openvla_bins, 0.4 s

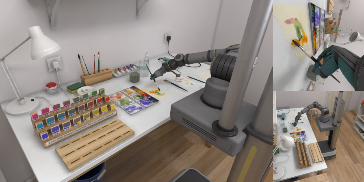R 106 -83 1308, -47 34 81, -77 30 -57, 0, tips 15 29 91, 16 46 92, 5 37 54. Base. Camera 634, 2 -87 -49

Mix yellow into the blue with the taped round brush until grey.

128 122 128 128 128 128 0 128 128 128 128 128 128 128 128 128 128 128 128
